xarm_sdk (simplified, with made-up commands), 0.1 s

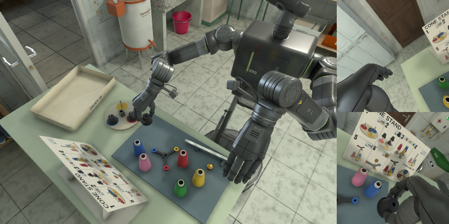R 523 -331 188, 0 0 -100, 93 -37 0, 27, tips 15 24 125, 24 65 126, 7 66 126, -10 43 56, -22 41 51. L 603 71 380, 0 0 -100, -100 0 0, 96, tips 15 12 123, 21 -106 124, 4 -106 125, -13 -107 122, -28 -104 102. Camera 938 78 941, -51 -36 -78, -56 83 -1
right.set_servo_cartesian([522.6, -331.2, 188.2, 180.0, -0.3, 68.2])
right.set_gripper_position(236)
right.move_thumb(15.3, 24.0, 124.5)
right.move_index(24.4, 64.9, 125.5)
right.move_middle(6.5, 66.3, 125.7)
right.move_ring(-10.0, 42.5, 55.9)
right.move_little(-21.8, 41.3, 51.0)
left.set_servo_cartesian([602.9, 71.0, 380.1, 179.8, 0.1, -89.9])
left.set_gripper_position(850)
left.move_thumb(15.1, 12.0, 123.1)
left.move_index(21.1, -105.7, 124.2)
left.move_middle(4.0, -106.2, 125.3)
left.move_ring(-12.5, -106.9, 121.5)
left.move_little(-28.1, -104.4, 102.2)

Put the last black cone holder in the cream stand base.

right.set_servo_cartesian([504.6, -387.5, 183.7, 180.0, 0.2, 60.7])
right.set_gripper_position(105)
right.move_thumb(17.0, 46.9, 118.4)
right.move_index(21.8, 53.8, 122.7)
right.move_middle(6.0, 54.9, 121.6)
right.move_ring(-10.5, 42.1, 56.3)
right.move_little(-21.1, 40.5, 51.8)
left.set_servo_cartesian([602.7, 70.9, 380.1, 179.8, 0.1, -89.9])
